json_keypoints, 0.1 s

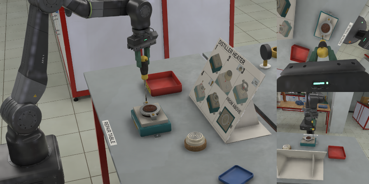R 562 133 259, -1 2 -100, -91 -41 0, 31. Base. Camera 162 -1527 1007, 19 87 -46, 96 -25 -7
{"arm": {"points": [563.1, 130.9, 378.9, 585.3, 143.2, 258.9, 538.7, 122.4, 258.9]}, "base": [0.0, 0.0, 0.000]}

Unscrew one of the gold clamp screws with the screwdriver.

{"arm": {"points": [563.9, 130.9, 379.1, 573.6, 132.2, 259.1, 553.7, 133.6, 259.1]}, "base": [0.0, 0.1, 0.000]}
